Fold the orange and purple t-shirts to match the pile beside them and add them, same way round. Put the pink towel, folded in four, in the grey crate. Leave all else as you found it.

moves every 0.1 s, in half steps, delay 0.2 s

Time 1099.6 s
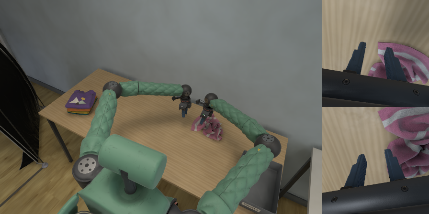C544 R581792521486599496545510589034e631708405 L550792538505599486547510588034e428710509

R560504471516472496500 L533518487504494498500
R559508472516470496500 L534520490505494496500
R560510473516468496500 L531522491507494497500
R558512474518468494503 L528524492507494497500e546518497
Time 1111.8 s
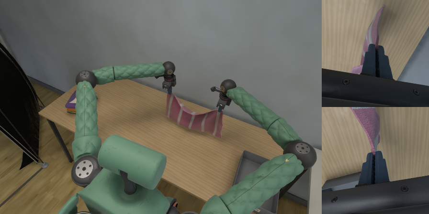C544 R600745504499599510548491587003e646685379 L521745547509599505548491588003e395686502

R503498495 L504496493
R503498495
hold
hold
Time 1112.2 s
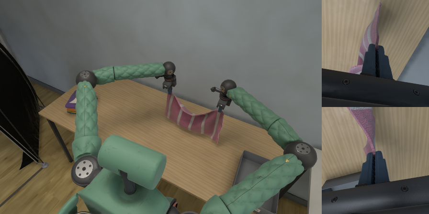C544 R600745503499599511548491587003e647685378 L521745546509599505548491588003e395686502

hold
hold
hold
hold
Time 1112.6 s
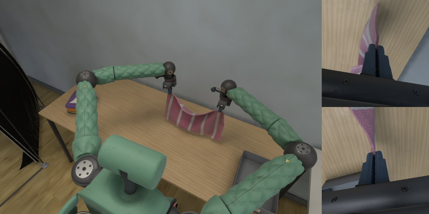C544 R600745503499599511548491587003e647685378 L521745546509599505548491588003e395686502

hold
hold
hold
hold
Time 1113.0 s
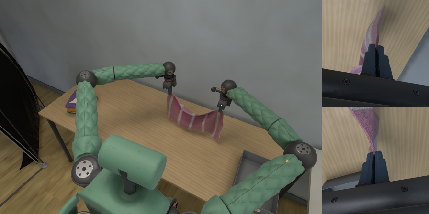C544 R600745503499599511548491587003e647685378 L521745546509599505548491588003e395686502

hold
hold
hold
hold
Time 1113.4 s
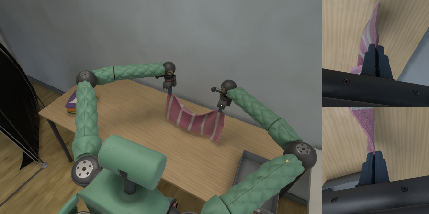C544 R600745503499599511548491587003e647685378 L521745546509599505548491588003e395686502

hold
hold
hold
hold
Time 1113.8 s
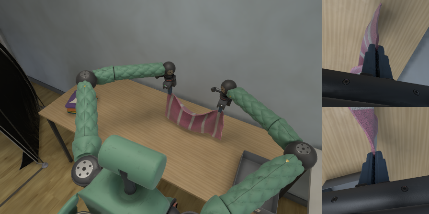C544 R600745503499599511548491587003e647685378 L521745546509599505548491588003e395686502

hold
hold
hold
hold
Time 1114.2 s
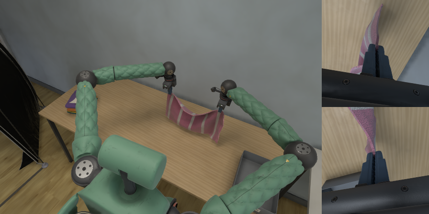C544 R600745503499599511548491587003e647685378 L521745546509599505548491588003e395686502

hold
hold
hold
hold
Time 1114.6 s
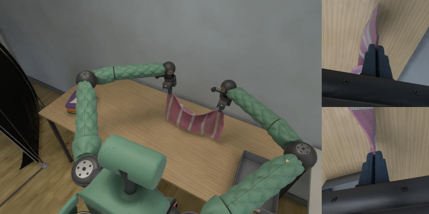C544 R600745503499599511548491587003e647685378 L521745546509599505548491588003e395686502

hold
hold
hold
hold
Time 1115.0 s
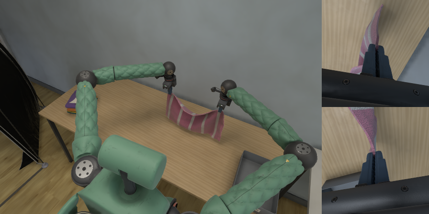C544 R600745503499599511548491587003e647685378 L521745546509599505548491588003e395686502

hold
hold
hold
hold
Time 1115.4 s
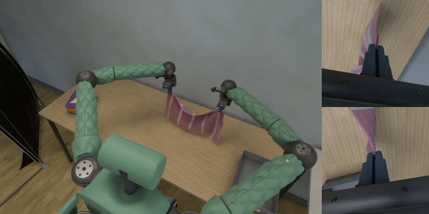C544 R600745503499599511548491587003e647685378 L521745546509599505548491588003e395686502

hold
hold
hold
hold
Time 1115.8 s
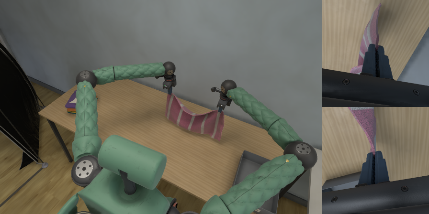C544 R600745503499599511548491587003e647685378 L521745546509599505548491588003e395686502

hold
hold
hold
hold
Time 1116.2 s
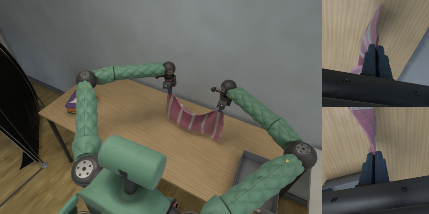C544 R600745503499599511548491587003e647685378 L521745546509599505548491588003e395686502

hold
hold
hold
hold
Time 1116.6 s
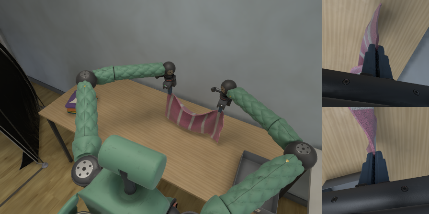C544 R600745503499599511548491587003e647685378 L521745546509599505548491588003e395686502

hold
hold
hold
R511500493498500499500 L493498503502500501500
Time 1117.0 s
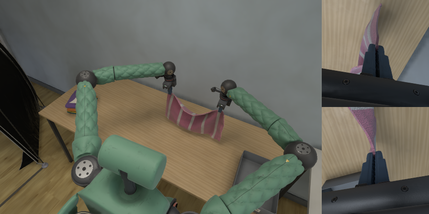C544 R600745503499599511548491587003e647685378 L521745546509599505548491588003e395686502

R522506490498500496500 L485504510
R524520484 L480518506502500501500e507510504
R515532479502500497500 L479532499503500502500
R504542474505500496500e509522494 L481542486505500499500
R493548470507500497500e510522492 L481548477507500497500
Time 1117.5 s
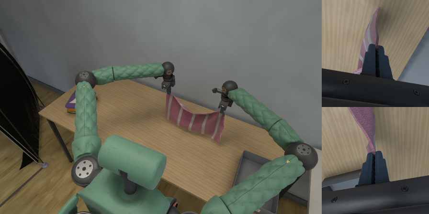C544 R604747502501600509548491588003e648685377 L519747548508599506547491588003e394686502

R486546466507502497500 L479548469507500497500
R482546461508502495500 L481546463508500495500
R480542460508500495500 L482540461508500495500
R479542457507500497500 L480540460507500497500
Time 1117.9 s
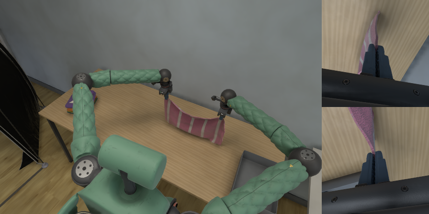C544 R603757496504599514548486587003e651688372 L514757544509599510547486587003e388690501

R479540457508500498500 L478538456507500497500e483516497
R478538456508500498500 L479536454507500497500
R478534456507500497500 L478534456508500495500
R478534456507500497500e505512491 L479536454507500497500
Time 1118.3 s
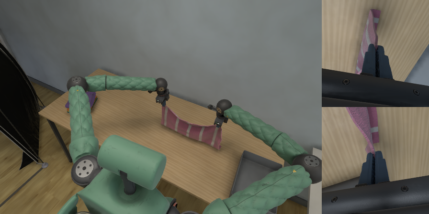C544 R598767488506598519547480586003e654692366 L510767536512598516546480586003e380694500

R478536456507500497500e505512491 L476536455507500497500
R479536454507500497500e506518490 L476536455507500497500
R477538453507500497500e507526492 L476536455508500495500
R479534454508500495500 L479534454508500495500
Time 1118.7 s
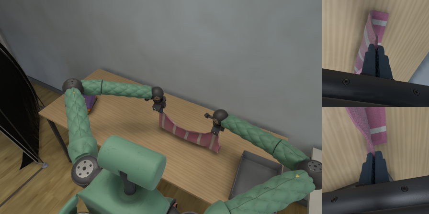C544 R594774479509597524546475585003e656694362 L505775527515597520546475585003e374697498

R478534456508500495500 L479534454507500497500
R475536452507500497500 L475536452507500497500
R475534452507502497500 L475534452507500497500
R476534451507502497500 L475532452507500497500e483518494
